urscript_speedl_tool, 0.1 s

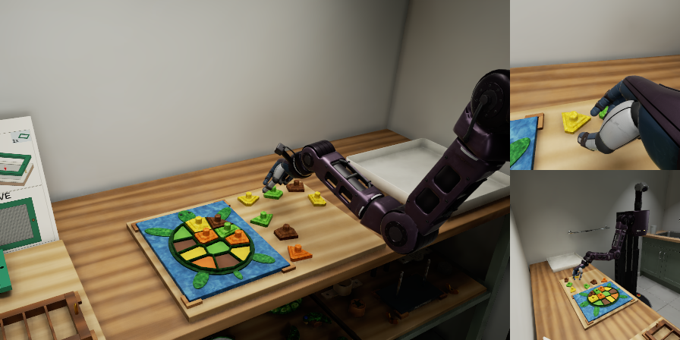R 55 591 1098, -59 81 2, 4 0 100, 16, tips 13 20 105, 13 59 105, 5 37 62, -8 33 56, -18 33 50. Base. Camera 679, 2 45 89, 100 -4 0

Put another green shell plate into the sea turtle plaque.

speedl(in_tool([-0.081, 0.135, -0.050, 0.42, 0.03, -0.60]), a=5)
rq_move(207)
set_thumb([0.000, 0.000, 0.000])
set_index([0.000, 0.000, 0.000])
set_middle([0.000, 0.000, 0.000])
set_ring([0.000, 0.000, 0.000])
set_little([0.000, 0.000, 0.000])
set_base([0.000, 0.000, 0.00])
